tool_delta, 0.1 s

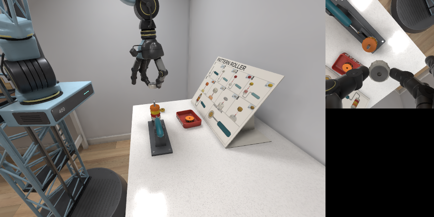R -55 198 630, 0 100 0, -78 0 63, 38, tips 0 -33 175, 30 95 176, 0 29 178, -30 95 176. Base. Camera 404, -3 47 88, 100 6 0

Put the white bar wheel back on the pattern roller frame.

R520473501500500500485t500511497i500500500m500484495r500500500
